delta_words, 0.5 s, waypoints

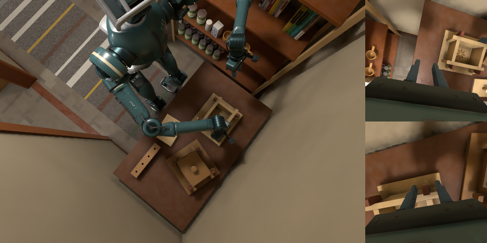R 225 1060 58, 27 94 -22, -62 0 -78, 46. L 280 935 378, 25 94 -24, -62 -4 -78, 32. Base. Camera 1152, 0 99 13, 100 0 0

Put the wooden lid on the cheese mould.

R left 2 up 7 away 1 tipnear 1 open 14 L right 0 B500500500
